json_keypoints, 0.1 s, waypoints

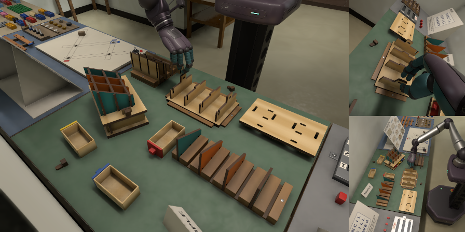R 488 5 880, 0 5 -100, 14 99 5, 12, tips 15 34 124, 24 61 126, 6 60 125, -10 40 66, -21 39 60. Base. Camera 1002 409 1277, -55 -47 -69, -64 77 -2
{"arm": {"points": [489.0, -1.1, 999.5, 486.1, -10.6, 878.9, 490.6, 21.0, 880.5], "thumb": [14.5, 33.5, 124.3], "index": [23.7, 60.6, 125.7], "middle": [6.0, 60.4, 125.2], "ring": [-9.6, 40.4, 66.0], "little": [-21.1, 38.9, 59.5]}, "base": [0.0, 0.0, 0.000]}

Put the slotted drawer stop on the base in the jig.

{"arm": {"points": [466.5, -41.4, 1016.3, 464.8, -41.9, 895.3, 478.1, -13.4, 899.2], "thumb": [13.8, 33.4, 124.3], "index": [23.6, 60.7, 125.7], "middle": [6.2, 60.9, 125.2], "ring": [-9.6, 40.4, 65.4], "little": [-20.9, 38.9, 59.5]}, "base": [0.1, 0.2, 0.000]}
